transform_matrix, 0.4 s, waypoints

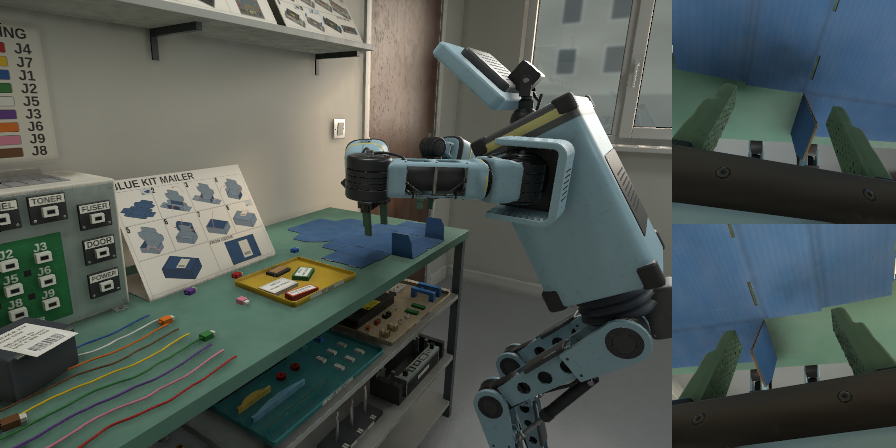R 472 -171 99, 0 16 -99, -2 -99 -16, 79. L 474 169 99, 0 -18 -98, -1 -98 18, 79. Base. Camera -158 1274 441, 56 -79 -26, -82 -58 0
right matrix: 1.000 -0.017 0.000 0.472 -0.017 -0.986 0.165 -0.171 -0.003 -0.165 -0.986 0.099; gripper: 0.079
left matrix: 1.000 -0.008 0.000 0.474 -0.008 -0.984 -0.177 0.169 0.002 0.177 -0.984 0.099; gripper: 0.079
base: 0.000 0.000 0.000

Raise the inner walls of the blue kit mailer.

right matrix: 1.000 -0.017 -0.007 0.520 -0.017 -0.998 0.066 -0.240 -0.008 -0.065 -0.998 0.053; gripper: 0.100
left matrix: 1.000 -0.010 0.003 0.524 -0.009 -0.997 -0.076 0.235 0.004 0.076 -0.997 0.054; gripper: 0.100
